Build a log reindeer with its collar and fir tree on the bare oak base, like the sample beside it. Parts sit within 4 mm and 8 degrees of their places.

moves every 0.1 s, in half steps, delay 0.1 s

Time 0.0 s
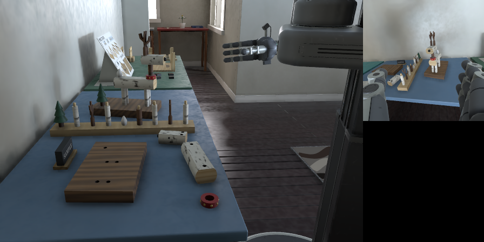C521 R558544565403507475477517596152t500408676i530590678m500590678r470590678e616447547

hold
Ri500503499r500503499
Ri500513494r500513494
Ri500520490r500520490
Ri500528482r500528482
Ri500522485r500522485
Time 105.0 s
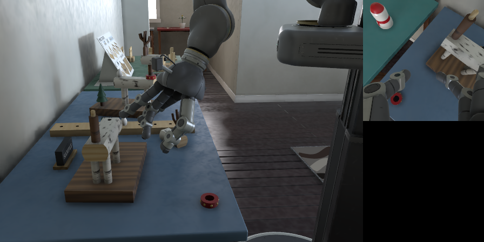C521 R489568404457584468437498578055t500459676i530619662m500538678r470624657e519429485

R565548500504468491500i500504496
R566548497507468492500
R564546498507466492500
R564546498507468492500
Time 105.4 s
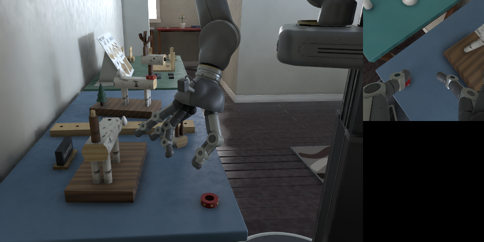C521 R504579404471588462419499559056t500459676i530624657m500538678r470624657e515436486

R563544499506470495500
R555540498506472495500
R540530499504478495500
R524518499504488498500
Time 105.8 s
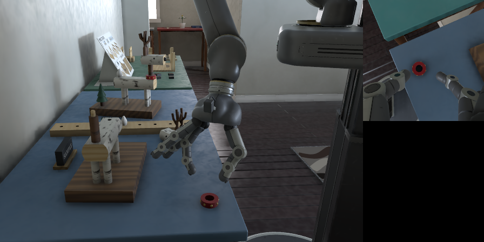C521 R517588403484591461408501539056t500459676i530625657m500538678r470624657e510442481

hold
hold
hold
R497514495
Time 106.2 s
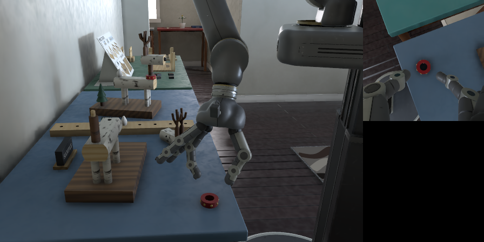C521 R519590403486591462407501536056t500459676i530625657m500538678r470624657e509444479

R494528489
R493538483
R493542481
R495536487
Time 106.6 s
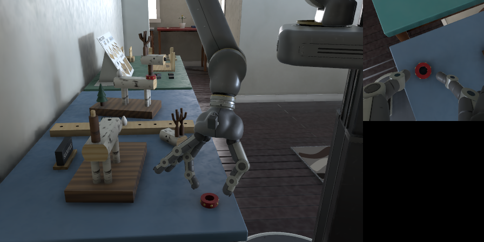C521 R518597400486591461407501536056t500459676i530625657m500538678r470624657e505450477

R497524490
R497512495500500500500
hold
hold
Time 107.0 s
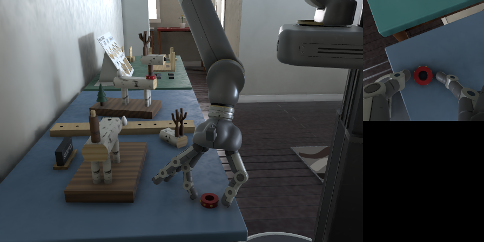C521 R517601399486591462407501536055t500459676i530625657m500538678r470624657e503456475

Rt500505500m500496500
Rt500506500m500495500
hold
Rt500506500m500495500
Rt500506499m500495500
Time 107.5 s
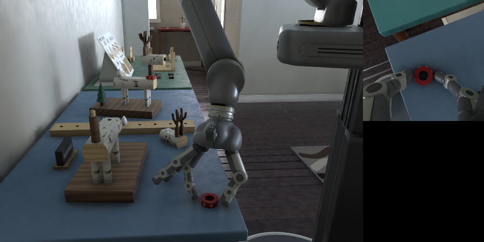C521 R518601398486591461407501536048t500463676i530625657m500534678r470624657e503456475

Rt500506499m500495500
Rt500506500m500495500
Rt500505500m500495500
Rt500501500m500499500
Rt500503499i500498502m500495499r500498502
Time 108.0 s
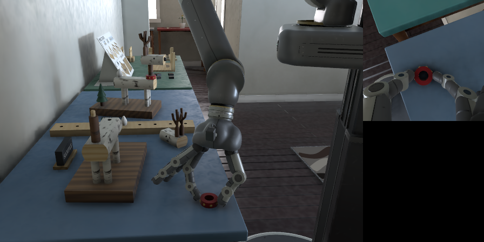C521 R517601399486591461407501536038t500468676i530625657m500530678r470624657e503456475

Rt500506498i500494505m500490497r500494505
Rt500508498i500493506m500488497r500493506
R500498500i500492506m500489497r500492506
R500478500t500508498i500492506m500488497r500492506
R500450500t500507498i500492506m500490497r500492506
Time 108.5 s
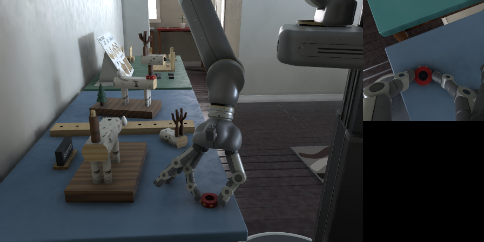C521 R517601399486591462407501536036t500469676i530618662m500528678r470618662e503456475

R496422502t500505499i500492505m500494499r500492505
R492404502t500504499i500492505m500495499r500492505
R482398500500498500500i500493504r500493504e570378491
R474400502t500505499i500495503m500492498r500495503e580386497
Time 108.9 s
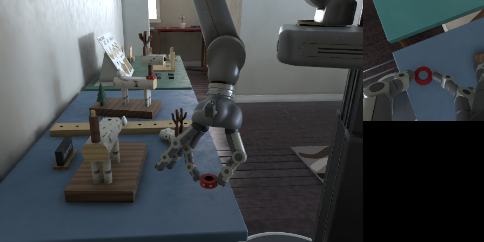C521 R516585399486591462407501536036t500469676i530608669m500529678r470608669e511437474

R463406503t500506498i500494504m500491497r500494503e587394489
R453410504t500507498i500493504m500489497r500493504e592400470
R437416506502498499500t500508498i500493504r500493503
R424424506i500495502m500488497r500495503
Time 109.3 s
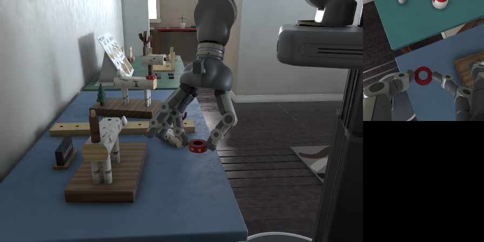C521 R509564400486591461407501536036t500469676i530601673m500528678r470601673e530413470

R415438506499498498500i500496501r500496502e549462456
R408450510t500507498i500497501m500490497e524484467
R401460509500498500500t500506499m500492498e501500477
R399468510501496502500t500504499i500502499m500495499r500502499e484510483
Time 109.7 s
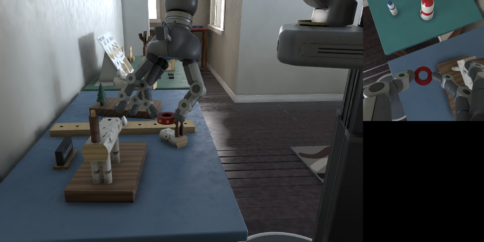C521 R490549401487591461406502535036t500469676i530595676m500528678r470596676e542403460

R395472510i500506497r500506497e475516486
R396474512i500509496r500508496e468522490
R402478511499498503500i500508496r500508496e465526493
R413484510i500506497r500506497e464528496
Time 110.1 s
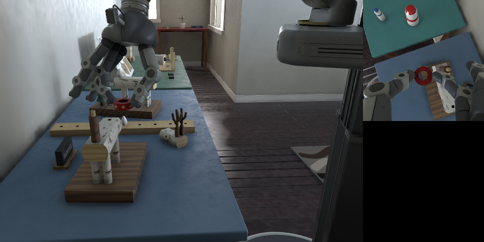C521 R467543403488592462405501533036t500469676i530600674m500529678r470600674e537407457

R440502506t500505499m500493498
R470516502t500504499m500495499
R489514501
R498506501i500501499r500501499
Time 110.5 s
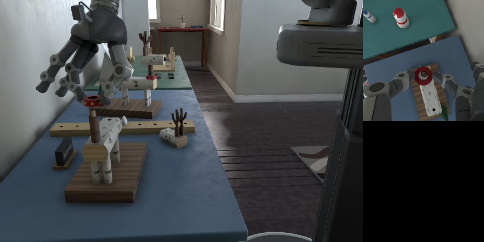C521 R453543405488591461405501531036t500469676i530605671m500529678r470605671e530412456

R502500499500500500500
Ri500501499r500501499
R500500500
hold
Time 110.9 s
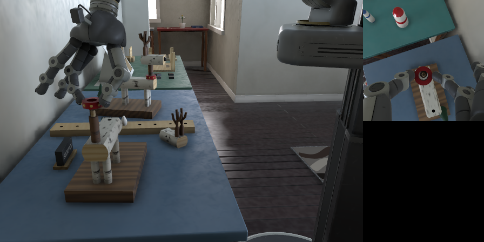C521 R453543405488591461405501532037t500469676i530606670m500529678r470606670e530413456

R501504502
R500508500497500499500
R500510500
R500512500
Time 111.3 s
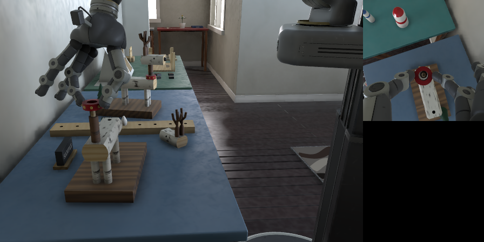C521 R453544405488591460405501532037t500469676i530607670m500529678r470607670e529413457

R502512499
R502510499
R500510500
R500510500
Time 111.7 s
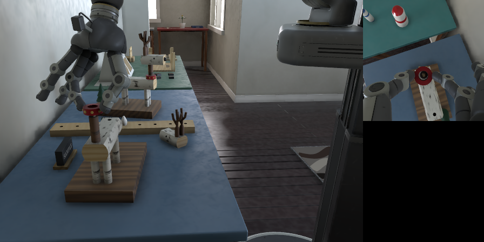C521 R453547405488591460405501532037t500469676i530607670m500529678r470607670e527415457

R500510500
R500512500
R500510500
hold
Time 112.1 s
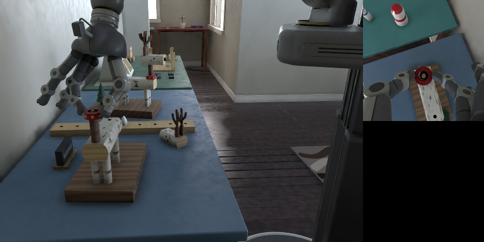C521 R453550405488591460405501531037t500469676i530607670m500529678r470607670e526416458

hold
hold
R500518500
R500538500
R500550500
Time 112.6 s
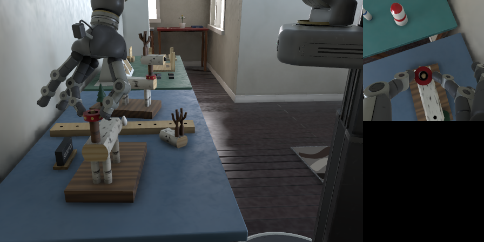C521 R453551405488591460405501531037t500469676i530607670m500529678r470607670e525417458

R501550502
R501542502
R501528502t500503500m500496499
R501514502t500501500m500498500
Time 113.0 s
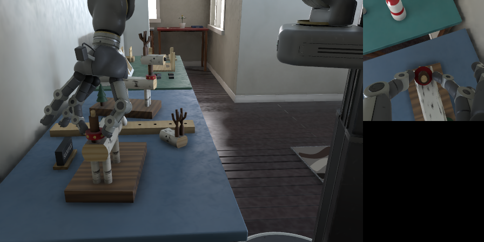C521 R453562405488591460405502531037t500469676i530607670m500529678r470607670e519423459

R500504500t500499500m500501500
Rt500498500m500502500
Rt500496500m500504500
Rt500495500m500504500
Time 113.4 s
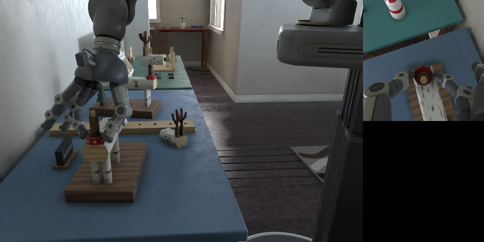C521 R453564405488591460405501531039t500467676i530607670m500530679r470607670e518425459

Rt500493500i500509495m500508500r500509494
Ri500512492r500512492
Ri500513491r500514490
Ri500509492r500510493
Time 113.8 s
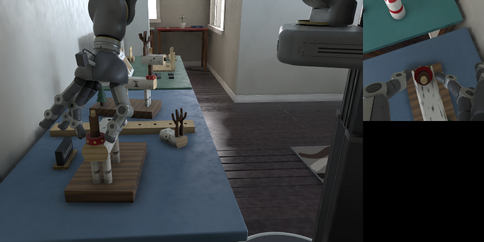C521 R453564405488591460405501531052t500462676i530614666m500537679r470613666e518425459

R501498502i500507494r500507495
R505482509
R507464519500502500500r500501499
R513454538498508501500r500501499
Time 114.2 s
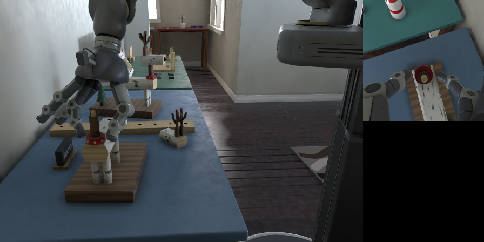C521 R453562405488591460405501532055t500460676i530623658m500539679r470624658e519423459

R518456556496516502500t500505500m500495500
R524468571496526502500t500506500m500489500
R527482578494534501500m500494500
R528494580495536503500t500506500m500494500
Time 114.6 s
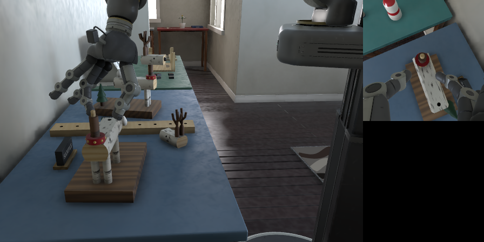C521 R457553417482590460410501543049t500463676i530624657m500535679r470622659e528414467

R527500578495536503500t500506500m500496500
R526502576495536503500t500503499i500499501m500494498r500501499
R522506577497536504500t500503500i500501500m500498500r500502498
R517512572497534504500r500503497
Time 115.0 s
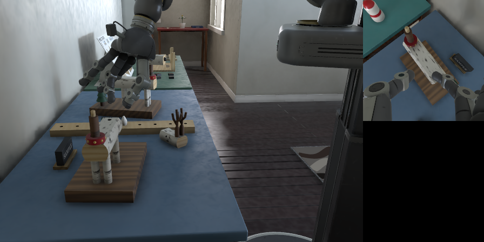C521 R463553435468588464426501567036t500469676i530624657m500528678r470622659e536410482

R513518568496532505500
R507522569496532505500
R504524572497534504500r500504496
R502528573498536505500
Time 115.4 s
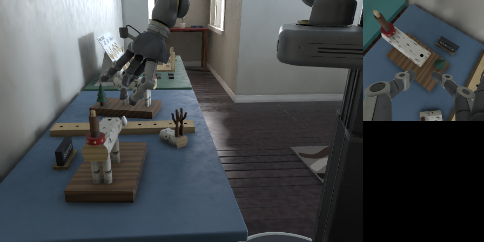C521 R466556451457586471446501584034t500470676i530624658m500528679r470622659e542416504

R498534573497536506500
R494538575497536506500
R494540575498538505500e519574576
R492540572501536506500e516576566
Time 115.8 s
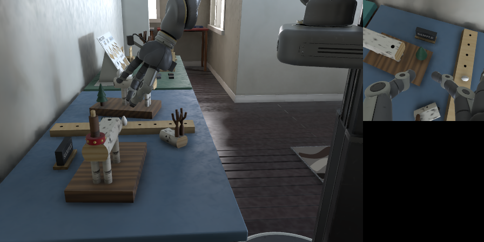C521 R465563468448583483471501596034t500470676i530624658m500528679r470622659e546430524

R491544573501536506500e511574555
R487548574501538506500
R486550573501538506500
R483548572501536506500
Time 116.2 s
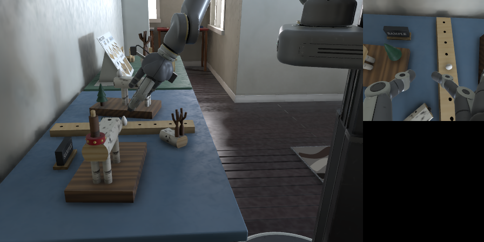C521 R463573485441581499499501600034t500470676i530624658m500528679r470622659e549446536

R484548569501534506500
R488542558503530505500e497562520
R488532542504522503500
R492518524501512502500
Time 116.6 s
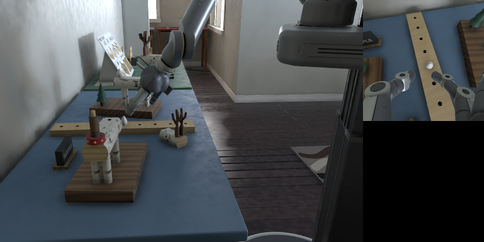C521 R459583500440579515525501597034t500470676i530624658m500528679r470622659e549460542

R499506507501504502500
hold
hold
R489510501
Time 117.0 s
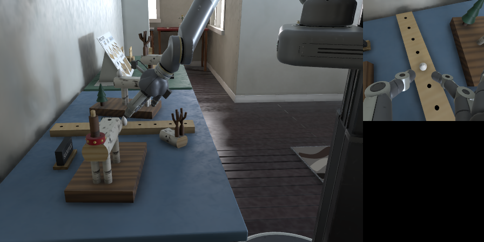C521 R459586503440578519530500595034t500470676i530624658m500528679r470622659e548464543

R479524504
R474534507
R472536508
R477530508
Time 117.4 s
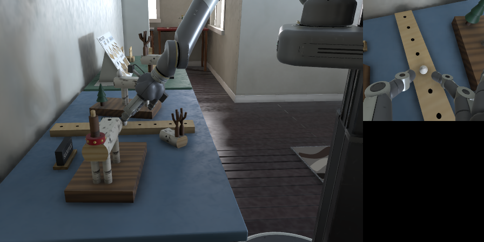C521 R455590504440578519530500595034t500470676i530623658m500528679r470622659e546468542

R485520506
R493510504
R498502501
hold
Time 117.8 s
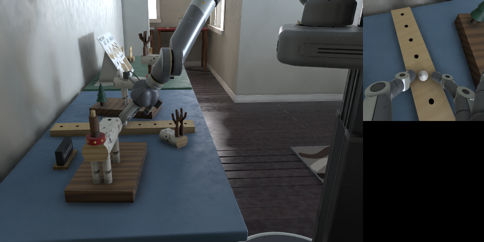C521 R451595505440578519530500595034t500470676i530624658m500528679r470622659e543472541

Rt500505500m500495500r500503497
Rt500506500m500494500
Rm500494500
Rt500506500m500494500r500503497
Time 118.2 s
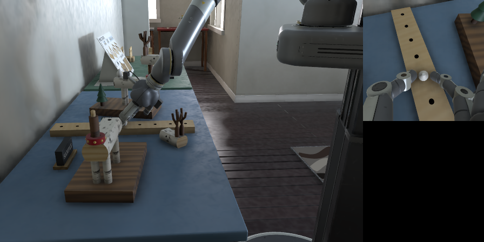C521 R451595505440578519530500595026t500474676i530624658m500524679r470621660e543472541

Rt500506500m500494500
Rt500506500m500494500
Rt500504498i500501499m500492497
Rt500513494i500498502m500478490r500501499
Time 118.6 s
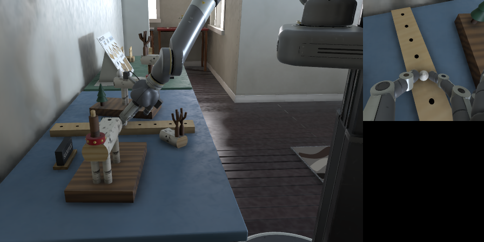C521 R451595505440578519530500595018t500479677i530623658m500520679r470621661e543472541

Rt500522489i500494505m500465481r500497503
Rt500525488i500491507m500463479r500493505
R500498500i500490507m500462480r500492506
R500484500i500493505r500492505e505490502
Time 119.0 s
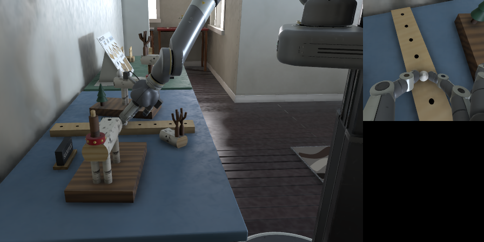C521 R451595505440578519530500595015t500480675i530614666m500518678r470615665e543472541

R498466496r500492505e506472499
R500448482500498500500i500501499r500492505e499456489
R502440461500496500500r500492505e497446486
R503440437500492500500r500492505e489450479
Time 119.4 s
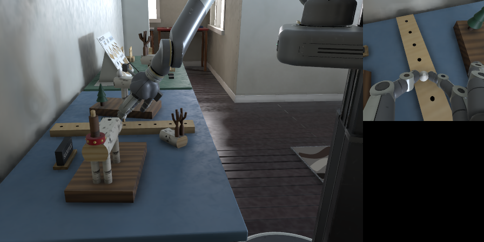C521 R451586502440578518529500596014t500480675i530605672m500518678r470606671e544466541

R504446417500490500500e478458471
R504452408502490499500e468464465
R505458405502488499500e468468465
R505458405500488500500e470470464
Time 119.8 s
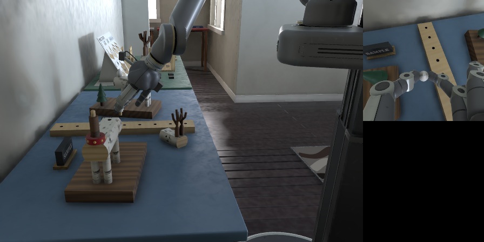C521 R452575484438578514522499598014t500480675i530603673m500518678r470599675e539456535

R506458407500488500500e471468461
R505458405500488500500e469470458
R504458403500488500500e468474456
R505460405499488498500
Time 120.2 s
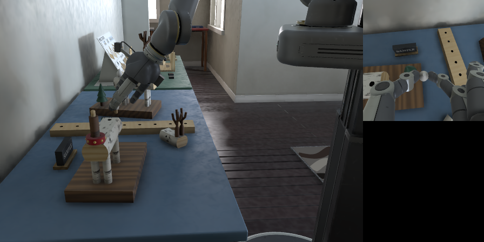C521 R453565463437578508513499599014t500480675i530603673m500518678r470599675e532450526

R506460407500488500500
R507466413498488501500e474480455
R504476426498490501500e477492465
R501498454500494500500e479506477
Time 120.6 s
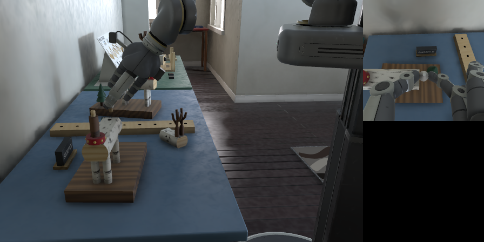C521 R454557442437577503504500600014t500480675i530603673m500518678r470599675e526444515

R500516478
R500514491
hold
hold
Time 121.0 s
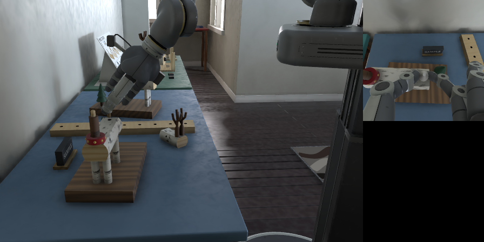C521 R454559437437578502502500600014t500480675i530603673m500518678r470599675e522445511

R501500502
hold
R500502500
R500506500504500498500
R500508500506498499500
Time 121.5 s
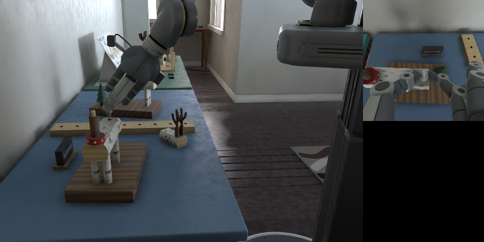C521 R454559438437578502502500600014t500480675i530603673m500518678r470599675e522446511

R500510500
R500512500
R500510500
R502510499
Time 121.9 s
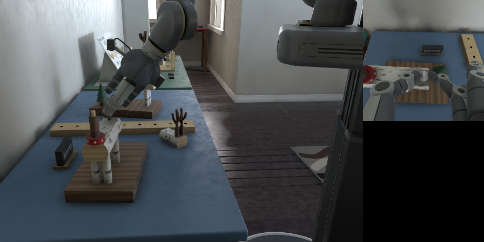C521 R454562438437578503501497600014t500480675i530603673m500518678r470599675e520447510

R502512499
R500512500
hold
hold
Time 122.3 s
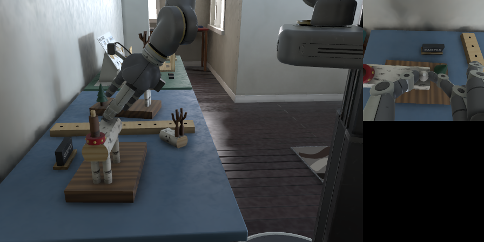C521 R455564437437578503501497600014t500480675i530603673m500518678r470599675e519449510

R501500502
hold
Rt500519492i500504497m500468484
Rt500507497i500502499m500487495
Rt500499500i500501500m500501500
Rt500498500m500502500
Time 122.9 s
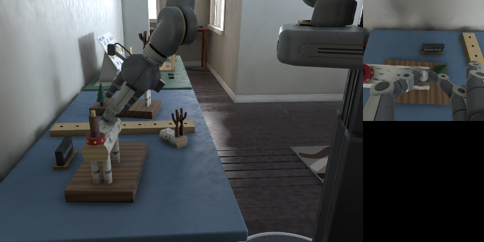C521 R455564438437578503501497600016t500480675i530602674m500519678r470599675e519449510

Rt500497500m500503500
Rt500496500i500499500m500503500
Rt500491500i500510494m500507499r500511493
Rt500490501i500514491m500506500r500514491
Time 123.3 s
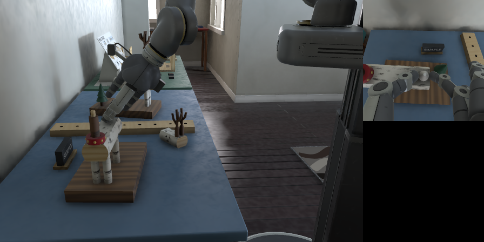C521 R455564438437578503501497600022t500477675i530602674m500523678r470599675e519449510

Rt500490501i500515490m500504500r500515490
Rt500492501i500510492r500515489
R502500499t500494501i500509492r500512490
R511488499r500509493
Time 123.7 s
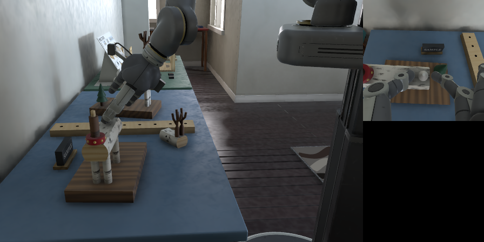C521 R455564438437578503501497600036t500468675i530618663m500527678r470617663e519449510

R525472500500502500500r500505496e515474503
R537462510500506500500t500503500e522464504
R547462521500512500500t500499500i500501499m500506500e525458500
R542482537501522502500t500491500m500514500e516470496
